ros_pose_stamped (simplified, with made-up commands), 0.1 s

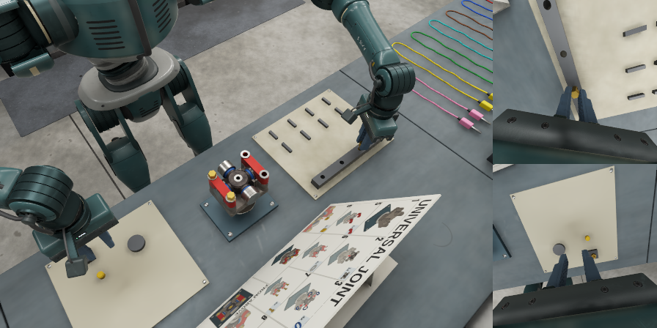R 429 -291 117, 1 0 -100, 0 -100 0, 27. L 552 346 50, 0 0 -100, -87 50 0, 14. Base. Camera 761 -211 716, -43 35 -83, 62 78 1
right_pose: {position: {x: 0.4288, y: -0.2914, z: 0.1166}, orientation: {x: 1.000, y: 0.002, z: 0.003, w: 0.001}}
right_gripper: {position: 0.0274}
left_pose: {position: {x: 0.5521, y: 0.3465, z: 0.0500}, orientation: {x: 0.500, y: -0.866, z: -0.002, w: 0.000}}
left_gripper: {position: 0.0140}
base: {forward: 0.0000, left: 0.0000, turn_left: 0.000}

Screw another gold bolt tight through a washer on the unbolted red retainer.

left_pose: {position: {x: 0.5521, y: 0.3465, z: 0.0570}, orientation: {x: 0.500, y: -0.866, z: -0.002, w: 0.000}}
left_gripper: {position: 0.0091}
